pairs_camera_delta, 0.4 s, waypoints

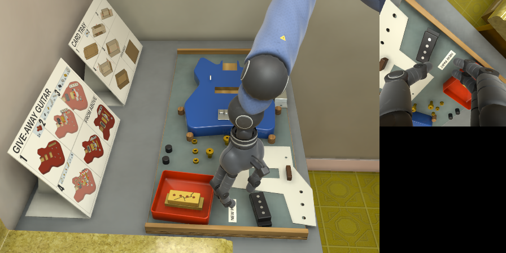R 126 166 1037, 3 75 66, -87 34 -35, 46, tips 0 -35 176, 15 33 178, -15 33 178. Base. Camera 911, -5 -74 -67

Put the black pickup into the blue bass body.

position x=+54 y=+9 z=-4 rotation rx=+0.8 ry=+14.4 rz=+12.5 grip=+1 thumb thumb_x=+0 thumb_y=+0 thumb_z=+0 index index_x=+0 index_y=-1 index_z=+0 middle middle_x=+0 middle_y=+0 middle_z=+0 | base forward=+0 left=+0 turn_left=+0.0
